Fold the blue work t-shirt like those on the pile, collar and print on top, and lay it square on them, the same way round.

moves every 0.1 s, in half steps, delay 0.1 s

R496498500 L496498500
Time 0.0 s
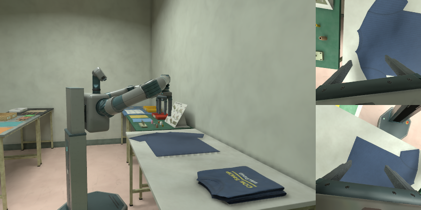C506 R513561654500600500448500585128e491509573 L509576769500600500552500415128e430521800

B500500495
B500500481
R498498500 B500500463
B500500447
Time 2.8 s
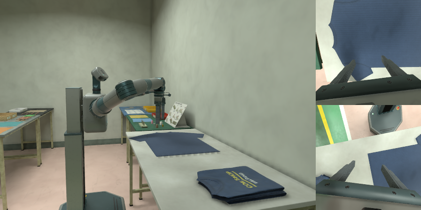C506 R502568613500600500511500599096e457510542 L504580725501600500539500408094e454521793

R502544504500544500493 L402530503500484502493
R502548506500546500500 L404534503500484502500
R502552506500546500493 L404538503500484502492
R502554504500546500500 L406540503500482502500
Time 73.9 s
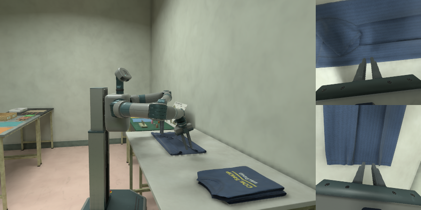C506 R559619631529595507592470524025e501540551 L509612711500600501528501404017e520533794

hold
hold
R504494502502508502503 L501496486
R510488505502516504500 L504492472500500500503
R516484507504522506500 L508490456
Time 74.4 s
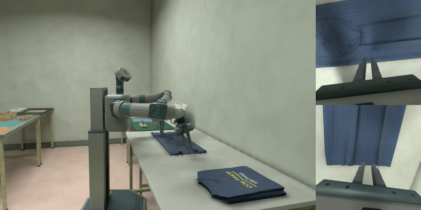C506 R559619631529595507593470522028e502540552 L509611711500600500528501404017e521532793

R518480507504526506500 L511488447500500500505
R520480507504532508500 L511488439
R522478509504534508504 L512488433498500498503
R523480511505538510500 L514488427
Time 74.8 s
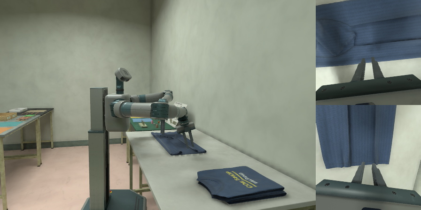C506 R562616632526596505596474508032e505539555 L511610702500600501528501404027e524531783

R525480511505540510500 L514490423498502500504
R525482511505542510500 L517492419
R527482512505544510504 L517492417500500500504
R527484514507546512500e528492534 L519494415
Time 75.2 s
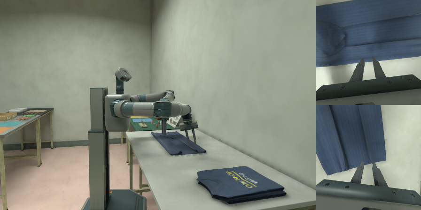C506 R566614634522598503597479489032e508538559 L514609691499600500528501404031e527531774

R525486513507546512500e528490536 L519494411498500498504
R525490513507548512500 L519496409
R525492513505548512505 L521498409
R523494513505550512500 L521498409
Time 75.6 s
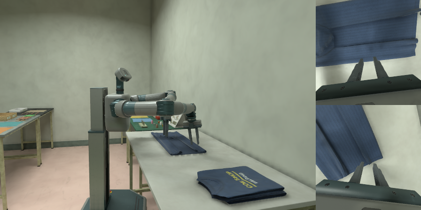C506 R571612635516599503592486464036e512536564 L517608677500600501528501404039e529531760

R523496513505550510500 L523500409498500498504e501502410
R521498513504550508500 L521502409
R521500513502548508504 L521506411498502498500
R519504513502548508500 L521510413
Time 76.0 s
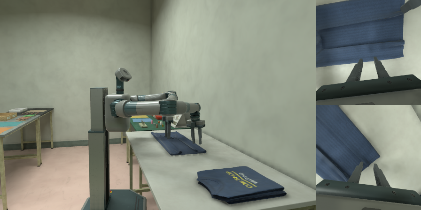C506 R575612637510600502579494439041e516536569 L521608662500600500527500404043e530531746

R517506515502548506500 L521514417500502500504
R517508513500546506500 L520518419
R515510513500544506503 L520520421
R513512513500542506500 L518522425498502498500
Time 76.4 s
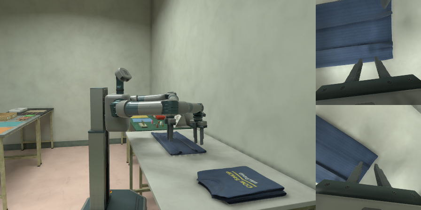C506 R578613639505600501559497419048e520537575 L525611647499600501527501404047e528535729

R511514513500540506500 L518524431
R511514513500538504500 L516522435
R509514511500534504500 L515522441498500498504
R507512510500530504500 L513520447
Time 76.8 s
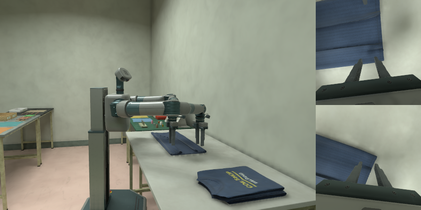C506 R580615641502600500541499409048e522538578 L528614637500600501526501403047e527538721

R506512508500526504503 L511518455e485514451
R504508506500518502500 L508512470
hold
hold
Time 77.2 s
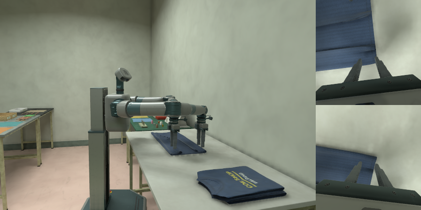C506 R582618642500600500527500404051e524540581 L530618629500600500526501403051e524540713

hold
hold
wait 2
R498502502 L498502500
R498508502 L498508500
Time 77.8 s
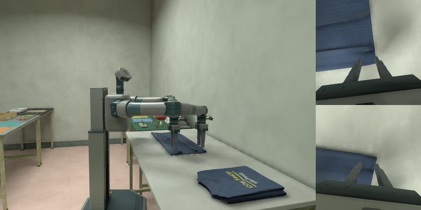C506 R582618642500600500526500403051e524540581 L530618628500600500526500403051e524540713

R498514502 L496514500
R500518502 L496518502
R500520502 L496522502
R500522500e506510508 L498524502
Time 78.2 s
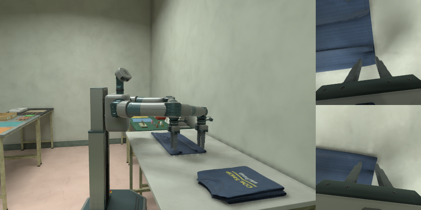C506 R582621642500600500526500403051e524541581 L530621628500600500526500403051e524542712

R500524500 L498526502
R500524500 L498526502
R498524502 L498524502
R498522502 L496522500
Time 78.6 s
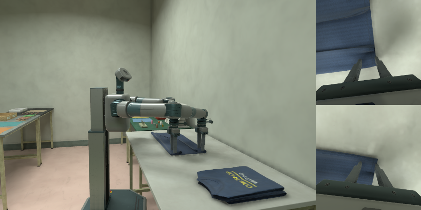C506 R582625642500600500526500403051e524542582 L530625628500600500526500403051e524544712

R498520502 L496520500
R500516502500500500497 L496516500
R498510502500500500509 L498510502
R498506502
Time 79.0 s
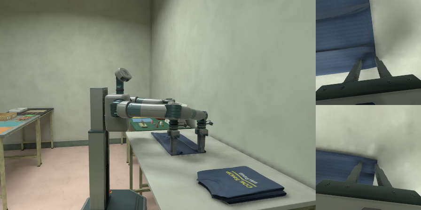C506 R582628642500600500526500403050e524544582 L530628628500600500526500403051e524547712

R498504500
hold
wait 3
R498504502500500500494 L498504504500500500493
R498504504500500500490 L498504506500500500490
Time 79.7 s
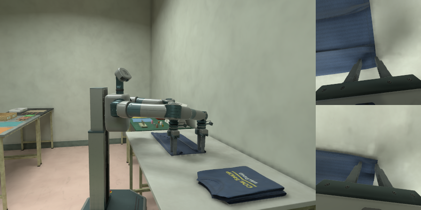C506 R582628642500600500526500403044e524544582 L530628628500600500526500403046e524547712

R496504506 L498504508
R496504508500500500495 L497504510500500500494
R496504508 L495504510
R496504508500500500495 L495504510502500500495
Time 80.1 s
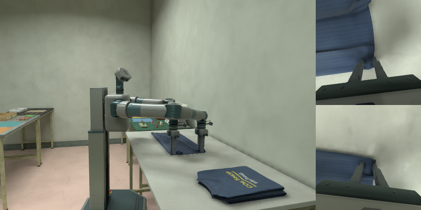C506 R582628643500600500526500403035e525544582 L529628629501600499526499403035e524547713

R495504510 L495504510
R496504508500500500495 L497504510502502500496
R495504510 L497504510
R496504508500500502496 L497504510500500500494
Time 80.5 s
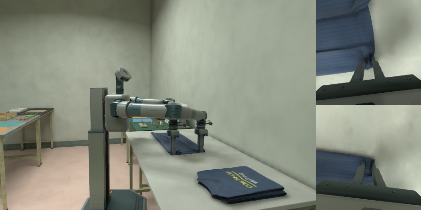C506 R582628644501600500526500403026e525544583 L529628629501600500526500403027e524547713

R495504510 L497504512
R496504508500500500494 L495504510500500502495
R495504510 L495504510
R496504508500500500495 L495504510500500500495
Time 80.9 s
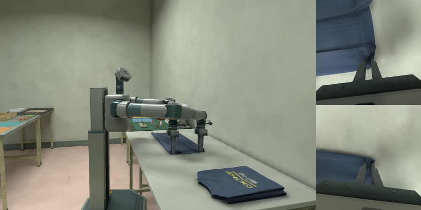C506 R582628645500600500526499403017e525544583 L529628631500600500526500403017e525547715

R495504510 L497504510
R496504508500500502496 L497504510500500500495
R495504510 L497504512
R496504508500500500495 L497504512502500500496
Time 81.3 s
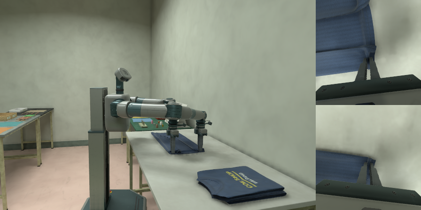C506 R582628646500600500526500403011e526544584 L529628632500600499526499403011e525547716

R493504510500500500495 L495504512502500500500
R493504510 L495504510
R493504510 L495504510
R495504510 L497504510
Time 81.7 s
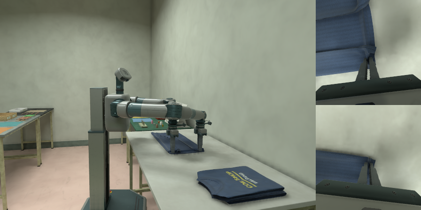C506 R581628647500600499526499403008e526544584 L528628633500600500526500403008e526546717

L497504510
hold
hold
hold
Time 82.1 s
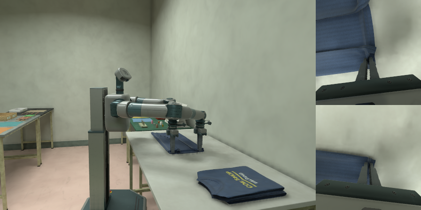C506 R581628647500600499526499403008e526544585 L528628633500600500526500403008e526546717

R496492508 L495494510500500500500
R493480514498500500500 L495480516498500500500e505484518
R493466522 L493466522496500500500
R491454526496500498500 L493454526
R490446530494500498500 L488448529494500498500
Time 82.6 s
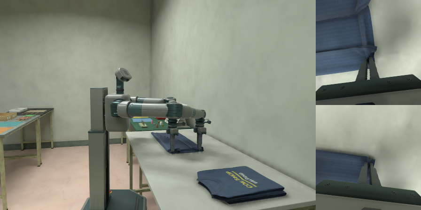C506 R581624650500600498526498403008e526542586 L528624636501600498526498403008e527543721

R488444531494500498500 L488446531494500498500
R490440536494500500500 L490442536494500498500
R488440537492500500500 L488442537494500500500
R488438541492500498500 L488438541494500500500
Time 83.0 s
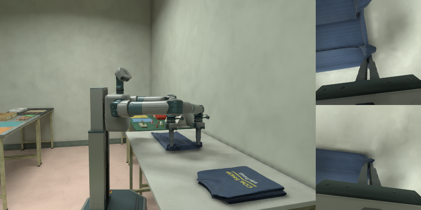C506 R579617654501600496526495403008e527538589 L527617640502600495526495404008e528539727

R485436545492500498500 L485436545492500500500
R485434547492500496500 L485434549492500498500e504462564
R485432551492500496500 L485432551492500498500e502460566
R483432553492500496500 L483432553492502498500e500460568
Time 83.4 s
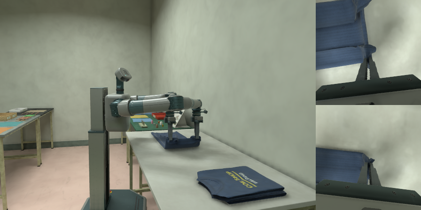C506 R577607661503600491525491404008e529532595 L525607647503600491526490404008e529534736

R483432557492500496500 L483432557492500500500
R483432559492500496500 L481434559492500500500
R482432563492498496500 L482434563492500500500
R480436565492498496500e504454568 L480436565492500498500
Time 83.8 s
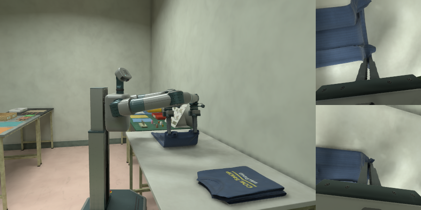C506 R575595671506599487525486404008e530523605 L522595657504599486526485404008e529526751

R480438565492500496500 L480438565492500498500
R480442567490500495500 L480442567492500498500
R480444567490500495500 L480446567492500500500
R480448567490500495500 L480450567492500500500
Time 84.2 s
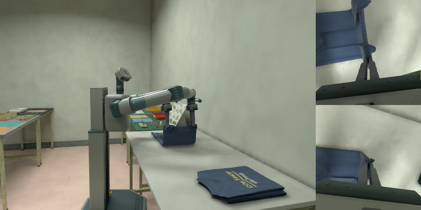C506 R572587680508598483525481405008e530517613 L520587666506598482525481405008e528522760

R480452567490500495500 L480452567490500499500
R480454567490498495500 L480456567490500497500
R480456567490498493500 L480458567490502497500
R480460565490498493500 L480462567492502498500
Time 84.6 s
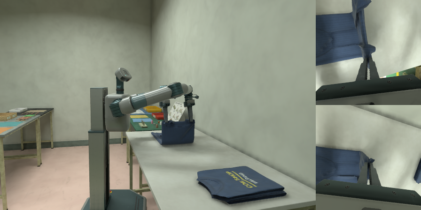C506 R570579691510597478525476406008e530512626 L517579677507597476525475406008e525520774

R480464565492500494500 L480464563492500498500
R481466561492500496500 L481466561492500498500
R481470559492500496500 L481470557492500498500
R483474555492500496500 L481472555492500500500
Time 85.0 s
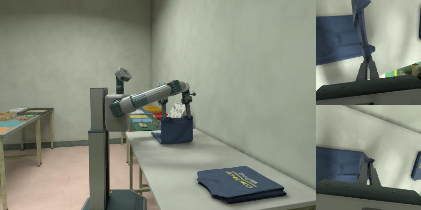C506 R567573702513595473525470408008e528508641 L514573688508595471524470408008e519519790

R483476551492500496500e480478571 L483476551494500500500e466500568
R485478547e476472567 L485478547494500500500
R486480539496498496500e479474559 L488482541
R490486528e486486539 L490488528
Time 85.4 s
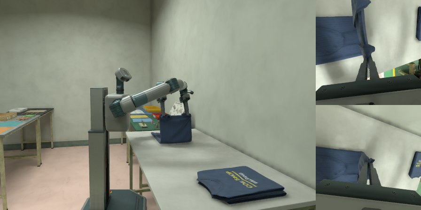C506 R565570709515594470524467409008e525505649 L512570695509594468524467409008e515518799

R493492514498500498500e493496524 L493494514498500500500
hold
R498498498500500500500
L498498498
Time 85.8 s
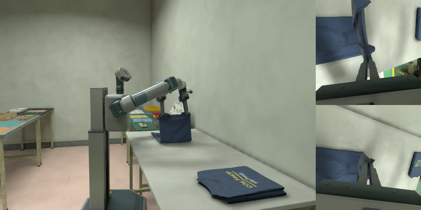C506 R564569712516594469524466409008e523502653 L511569698509594467524466409008e512519803

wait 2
R498498496
R498498494 L498498494
hold
R496498494
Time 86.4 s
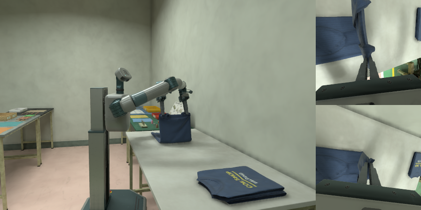C506 R564569712516594469524466409008e524502653 L511569698509594467524466409008e512519803

hold
hold
hold
R498498498
hold
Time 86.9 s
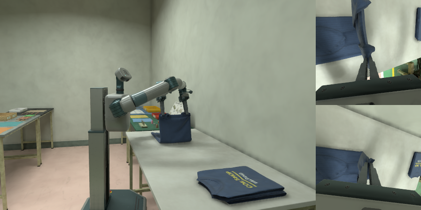C506 R564569712516594469524466409008e524502653 L511569698509594467524466409008e513519803

L496498496
R498498494 B500500501
R498498492500502500500 L496498492500502498500 B500500502
R499498486 L499498490 B500500504
R499498482500504500500 L499498488500504500500 B500500506
R501498478 L499498486500504500500 B500500508
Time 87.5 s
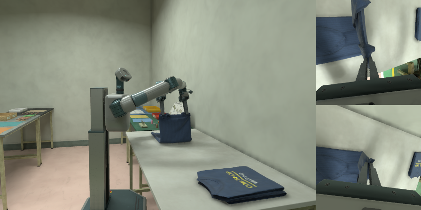C506 R564569712515594469524466409008e524502653 L511569698509594467524465409008e512518803

R501498474500504500500 L499498482500504500500 B500500509
R502498470500504500500 L499498478500506500500 B500500511
R502498464500506500500 L499498476500506500500 B500500512
R502498460498508500500 L499498474500506500500 B500500513
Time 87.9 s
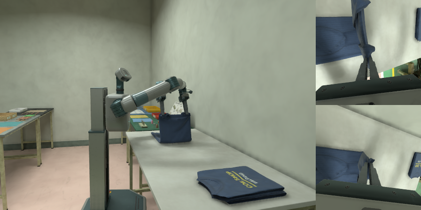C506 R564569713516594469525466409008e525502653 L511569698509594467524466409008e511518803

R502496456498508500500 L500498472500508500500 B500500515
R503498454500508500500 L500498468500508500500 B500500516
R505498450500508500500 L500498466500508500500 B500500517
R505498446500510500500 L500498464500510500500 B500500518
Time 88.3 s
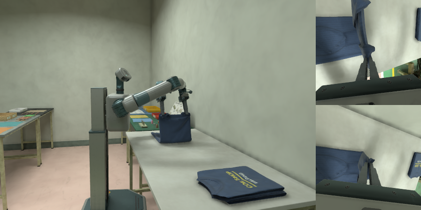C506 R564569713516594469525466409008e528501652 L511569698509594467525466409008e508518804

R505498442500510500500 L500500462500510498500 B500500520
R505496440500512500500 L500498460500510498500 B500500521
R505498438500512500500 L500498458500510498500 B500500522
R506498436500512500500 L500498456500512500500 B500500522
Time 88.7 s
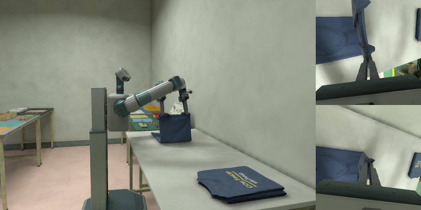C506 R564569713516594469525466409008e531501652 L511569699509594467525466409008e505518804

R506498432500512500500 L500498456500512500500 B500500523
R506498430498512500500 L501498454498512500500 B500500524
R506498430498512500500 L501498454498512500500 B500500525
R506498428498512500500 L501498452498514500500 B500500525
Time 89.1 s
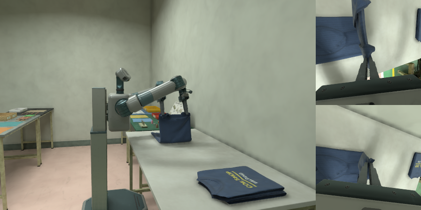C506 R564569713516594469525466410008e536500651 L511569699509594467525466410008e500518804

R506498428500514500500 L501500452500514500500 B500500525
R506498426500514500500 L501500450500514500500 B500500525
R508498426500514500500 L501500450500514500500 B500500526
R506498426500514500500e503496438 L501498450500514498500 B500500526
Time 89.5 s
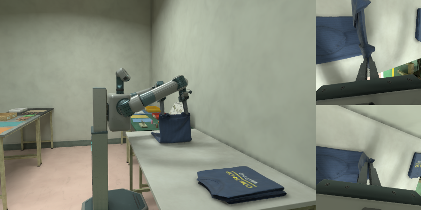C506 R564569713516594469525466409008e539500650 L511569699509594467525466409008e497519804

R506498426500514500500 L501498452500514498500 B500500526
R506496426500514500500 L501498452500512498500 B500500525
R506498426498514500500 L501498452498512500500 B500500525
R508498428498512500500 L501498452498512500500 B500500525
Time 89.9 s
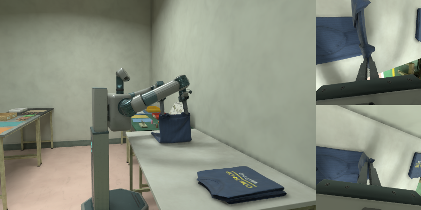C506 R564569713516594469525466409008e544499649 L511569699509594467525466409008e491519803

R508498430498512500500 L501498454498514500500 B500500525
R506498432500512500500 L500498456500514500500 B500500524
R506496432500512500500 L500498456500512500500 B500500524
R506496434500512500500 L500498456500512500500 B500500523
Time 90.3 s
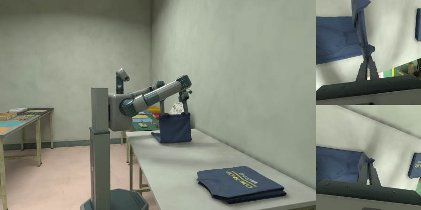C506 R564569713516594469525466410008e547499650 L511569699509594467525466409008e488519802

R506496436498512500500 L500498458500512500500 B500500522
R505498438498512500500 L498498460500512498500 B500500521
R505498442498512500500 L500498462500510498500 B500500520
R503498446500510500500 L498498464500510498500 B500500519
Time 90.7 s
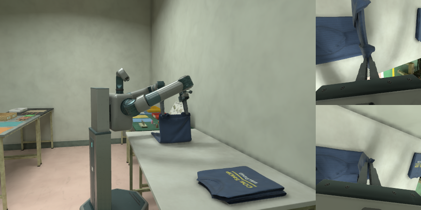C506 R564569713516594469525466410008e550500649 L511569698509594467525466409008e484519801

R503498450500510500500 L500498466498508500500 B500500517
R503498452500510500500e500502460 L500498470498508500500 B500500516
R502498456e498500464 L500498472498508500500 B500500515
R502498460498508500500 L497498476500508500500 B500500514
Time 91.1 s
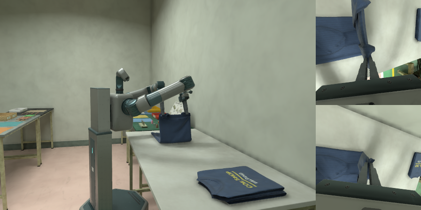C506 R564569712516594469525466409008e552500649 L511569698509594467525465410008e481520800

R502496464498506500500 L497498476500508500500 B500500513
R502498468500506500500 L499498478 B500500511
R502496472500506500500 L499498482500504500500 B500500509
R499498476 L499498484500504500500 B500500508
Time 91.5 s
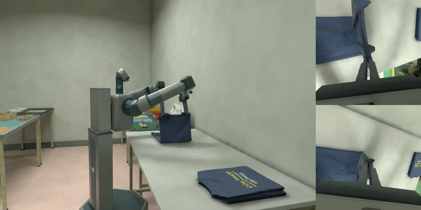C506 R564569712516594469525466409008e554500649 L511569698509594467525466409008e479520799

R499496480 L497498488 B500500507
R499498486500502500500 L497498490500504498500 B500500505
R499496490 B500500503
L498498496
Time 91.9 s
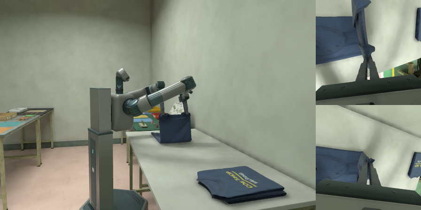C506 R564569712515594469525466409008e555501648 L511569698509594467524466409008e478520798

hold
hold
R496498500
hold
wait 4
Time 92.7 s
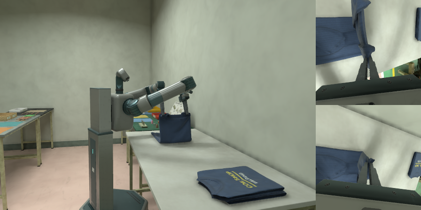C506 R564569711515594469525466409008e555501648 L511569697509594467524466409008e478520798

R496498502 L496498502
R493500514498500500500e495488522 L493502512498500500500
R491504526496500498500e488476539 L491504526496500498500
R488506539494500498500e487474555 L488508539494500498500
R487510547494500496500 L485510547494500498500
R485512551492500496500 L483514551492500498500
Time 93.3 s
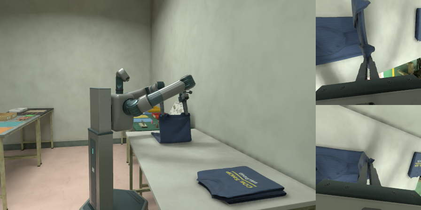C506 R563570715516593467524464410008e553497654 L510570701510593465524464410008e475522804

R485516553492498496500 L483516553492500498500
R483520557492498498500 L483520557490500497500
R483522561492498496500 L481522561490500497500
R480524565492500496500 L480526563490500497500
